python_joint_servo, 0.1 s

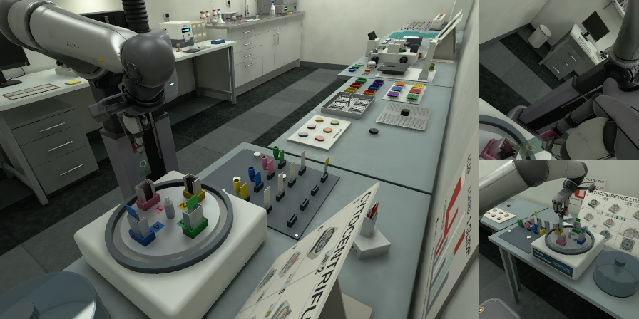R joints 137 46 29 76 -39 -115 -156, 411 -318 243, -5 1 -100, -97 22 5, 0, tips 13 34 104, 15 43 105, 6 38 53, -9 36 47. Torso joints 722. Base. Camera 854 -571 489, -52 67 -52, 81 59 -5
arm.servo_j([2.386, 0.807, 0.514, 1.332, -0.684, -2.009, -2.726])
arm.gripper.move(0.000)
arm.move_thumb(0.013, 0.034, 0.104)
arm.move_index(0.015, 0.043, 0.105)
arm.move_middle(0.006, 0.038, 0.053)
arm.move_ring(-0.009, 0.036, 0.047)
torso.move(0.722)
base.move(0.000, 0.000, 0.000)

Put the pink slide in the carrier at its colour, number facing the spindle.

arm.servo_j([2.412, 0.810, 0.469, 1.381, -0.735, -2.001, -2.826])
arm.move_thumb(0.014, 0.042, 0.101)
arm.move_index(0.016, 0.034, 0.102)
arm.move_middle(0.006, 0.038, 0.052)
